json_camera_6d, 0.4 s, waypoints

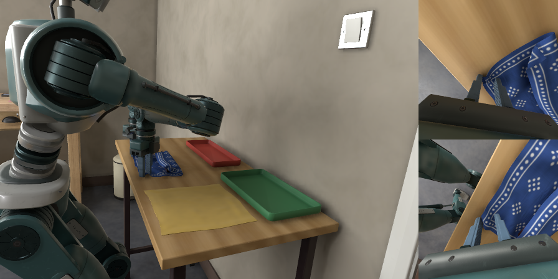R -224 113 985, -6 97 24, 39 -20 90, 28. L -300 62 1166, -7 97 25, 91 16 -38, 27. Base. Camera 376, 7 -97 -24
{"right": {"position": [-0.224, 0.113, 0.985], "rotation": [-0.919, -0.149, 0.365, 0.389, -0.201, 0.899], "gripper": 0.028}, "left": {"position": [-0.300, 0.062, 1.166], "rotation": [0.403, -0.202, 0.893, 0.913, 0.162, -0.375], "gripper": 0.027}, "base": [0.000, 0.000, 0.000]}

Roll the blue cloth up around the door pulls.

{"right": {"position": [-0.221, 0.115, 0.991], "rotation": [-0.916, -0.145, 0.373, 0.397, -0.205, 0.895], "gripper": 0.020}, "left": {"position": [-0.295, 0.065, 1.165], "rotation": [0.402, -0.199, 0.894, 0.913, 0.165, -0.374], "gripper": 0.018}, "base": [0.000, 0.000, 0.000]}
